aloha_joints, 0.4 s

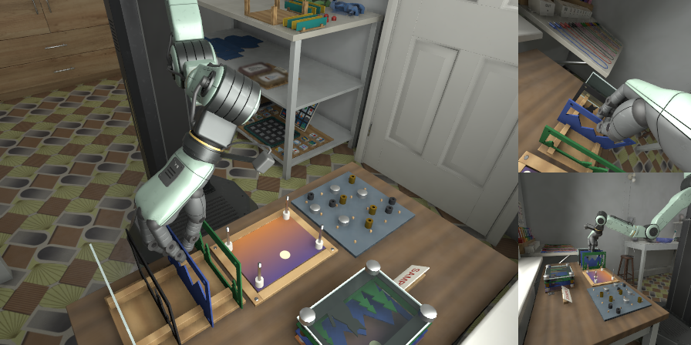R joints 15 34 74 -35 -95 66, 677 -281 856, 0 0 -100, 2 -100 0, 0, tips 20 47 148, 32 63 150, 9 63 150, -13 48 73. Torso joints 614. Base. Camera 1060 -389 1304, -65 45 -61, 57 82 1
[0.270, 0.599, 1.292, -0.614, -1.659, 1.146, 0.00, 0.020, 0.047, 0.148, 0.032, 0.063, 0.150, 0.009, 0.063, 0.150, -0.013, 0.048, 0.073, 0.614, 0.000, 0.000, 0.000]

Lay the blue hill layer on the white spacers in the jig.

[0.269, 0.601, 1.298, -0.614, -1.666, 1.142, 0.00, 0.022, 0.069, 0.139, 0.028, 0.050, 0.145, 0.007, 0.052, 0.144, -0.013, 0.050, 0.069, 0.614, 0.000, 0.000, -0.001]
